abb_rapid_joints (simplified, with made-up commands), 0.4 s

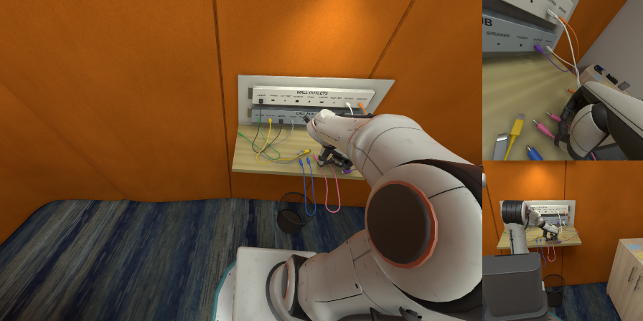R joints 10 -5 125 -62 57 77, 509 -192 875, 5 -2 -100, 29 -96 4, 0, tips 24 54 153, 27 75 155, 10 62 96, -14 58 86, -31 57 77. Torso joints 353. Base. Camera 19 162 1418, 67 4 -74, 7 -100 0
MoveAbsJ [9.9,-5.2,125.0,-61.8,57.2,77.2], v10, fine, tool0;
g_MoveTo 0.0;
Set_thumb [24.2,54.5,152.8];
Set_index [26.6,75.3,154.8];
Set_middle [9.6,62.0,95.9];
Set_ring [-14.2,58.1,85.5];
Set_little [-30.5,57.4,77.5];
Set_torso [353.4];
Set_base [0.0,0.0,0.0];

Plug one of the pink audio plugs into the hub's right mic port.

MoveAbsJ [9.4,-5.6,123.9,-61.8,59.7,76.7], v30, fine, tool0;
Set_thumb [25.1,56.7,152.7];
Set_index [26.7,73.3,154.8];
Set_middle [9.5,62.5,96.8];
Set_ring [-14.8,58.5,85.8];
Set_little [-30.0,57.1,78.3];
Set_base [0.1,0.0,0.0];
